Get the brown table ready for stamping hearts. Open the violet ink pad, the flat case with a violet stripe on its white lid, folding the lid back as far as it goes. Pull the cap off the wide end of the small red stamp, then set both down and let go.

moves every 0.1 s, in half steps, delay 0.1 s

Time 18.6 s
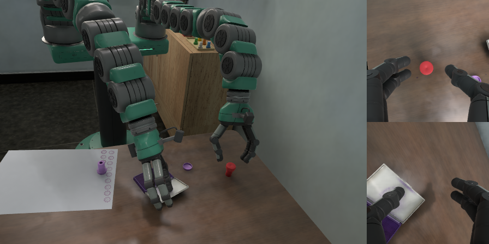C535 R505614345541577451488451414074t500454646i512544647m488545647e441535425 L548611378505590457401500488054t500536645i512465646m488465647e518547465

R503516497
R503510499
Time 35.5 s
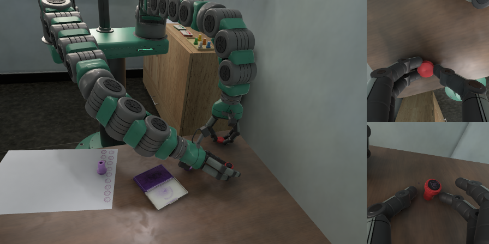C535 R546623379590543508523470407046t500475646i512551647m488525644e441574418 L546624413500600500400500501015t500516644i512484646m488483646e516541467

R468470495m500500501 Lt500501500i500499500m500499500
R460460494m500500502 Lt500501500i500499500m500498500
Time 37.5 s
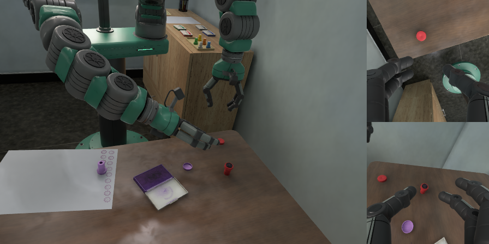C535 R526596377590543508523470407047t500473646i512551647m488525646e426542417 L542597423500600500400500501046t500532646i512469647m488469647e513513477

hold
hold
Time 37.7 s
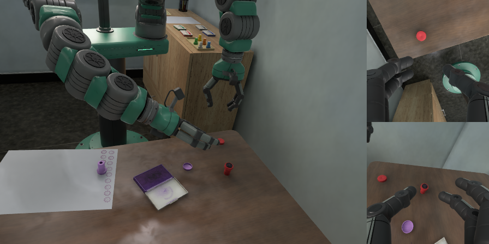C535 R526596377590543508523470407047t500473646i512551647m488525646e426542417 L542597423500600500400500501046t500532646i512469647m488469647e513513477

hold
hold
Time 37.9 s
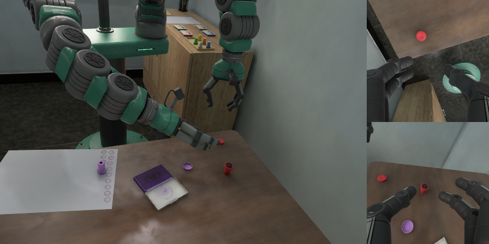C535 R526596377590543508523470407047t500473646i512551647m488525646e426542417 L542597423500600500400500501046t500532646i512469647m488469647e513513477

hold
hold
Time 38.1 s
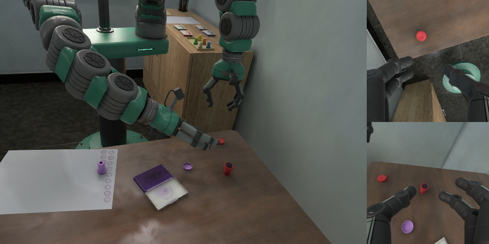C535 R526596377590543508523470407047t500473646i512551647m488525646e426542417 L542597423500600500400500501046t500532646i512469647m488469647e513513477

done
